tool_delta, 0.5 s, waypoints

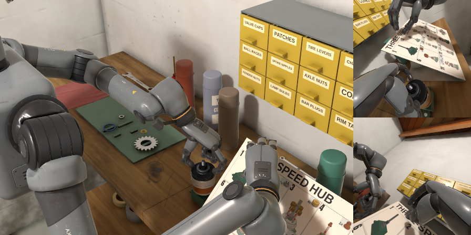R 150 649 815, 16 56 81, 8 -83 55, 12, tips 17 32 124, 25 61 124, 6 61 124, -14 61 121. L 35 769 933, -5 100 -8, -95 -2 32, 34, tips 17 -12 113, 27 -80 113, 6 -45 64, -14 -43 56. Base. Camera 1780, -3 54 84, 100 5 0

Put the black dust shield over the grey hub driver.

R500500500t500500500i500500500m500499500r500500500 L501500502500500500501t500501502i500498502m500500500r500500500 B500500500
